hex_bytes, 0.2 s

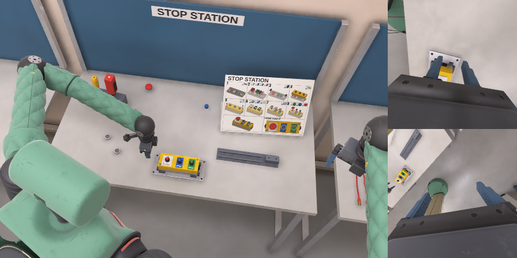R 441 877 424, 0 100 0, 80 0 -59, 110. L -184 1432 807, 0 100 0, 11 0 99, 46. Base. Camera 1525, 1 84 54, 100 -2 0

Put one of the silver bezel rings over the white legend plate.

7FF804801800800800000A588688577FF7F87E3946800800800
